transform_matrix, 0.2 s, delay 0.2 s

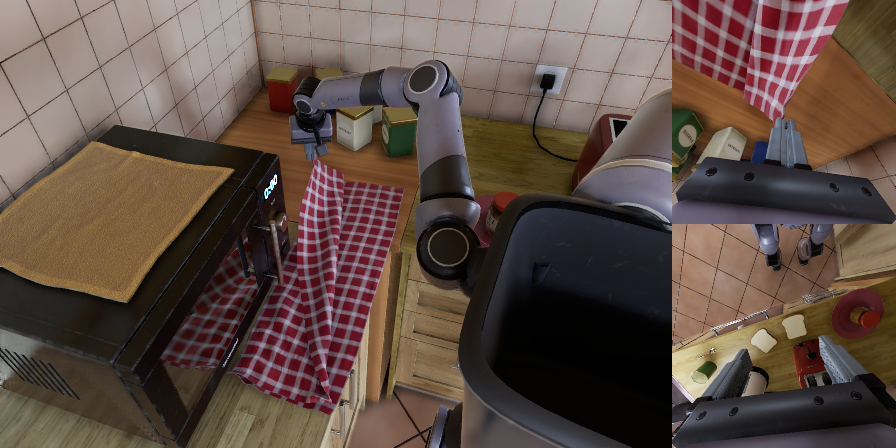R 374 -124 401, 0 0 -100, 0 100 0, 94. L 391 681 140, 27 20 -94, -55 84 2, 2. Camera -461 181 844, 64 33 -69, 44 -90 -2
right matrix: -1.000 0.000 -0.001 0.374 0.000 1.000 -0.001 -0.124 0.001 -0.001 -1.000 0.401; gripper: 0.094
left matrix: -0.794 -0.546 0.266 0.391 -0.510 0.837 0.198 0.681 -0.331 0.021 -0.943 0.140; gripper: 0.002

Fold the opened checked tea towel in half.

right matrix: -1.000 0.000 -0.001 0.374 0.000 1.000 0.000 -0.124 0.001 0.000 -1.000 0.401
left matrix: -0.881 -0.374 0.289 0.444 -0.350 0.927 0.134 0.603 -0.318 0.018 -0.948 0.137; gripper: 0.000
